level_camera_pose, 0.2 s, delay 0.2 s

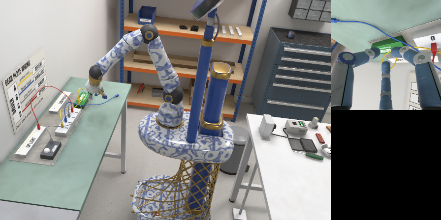R -343 917 1504, -22 84 50, -93 -2 -37, 24, tips 0 -20 146, 17 10 147, -17 10 147. Base. Camera 1895, 5 55 84, 100 -9 0
R414729626478584550407498463024t500500500i500500500m500500500 B500500500

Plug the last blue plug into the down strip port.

R422733645509581558419540457024
